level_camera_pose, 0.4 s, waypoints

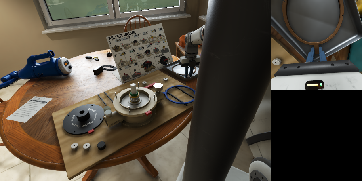R 279 512 853, 0 100 0, 100 0 3, 15. Base. Camera 529, -6 57 82, 100 10 0
R570628463500600500600500503015 B500500500

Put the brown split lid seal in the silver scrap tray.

R570628463500600500600500503026
